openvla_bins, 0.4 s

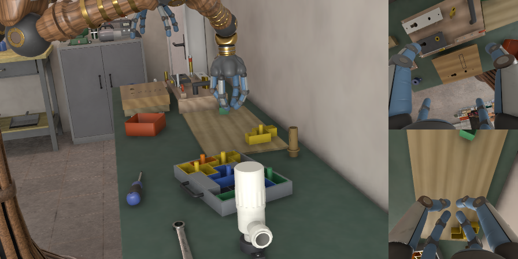R 129 -90 1682, 8 95 31, 87 8 -48, 26, tips 0 -23 178, 23 0 178, 0 23 179, -22 0 179. L -171 -427 2048, 8 95 32, 58 21 -78, 195, tips 0 110 179, 110 0 179, 0 -110 179, -110 0 179. Base. Camera 551, -8 -95 -31

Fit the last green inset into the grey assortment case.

123 103 203 130 135 129 35 128 128 128 128 128 128 128 128 128 128 128 128 128 128 128 128 128 128 255 128 128 128 128 128 128 128 128 128 128 128 128 128 128 128
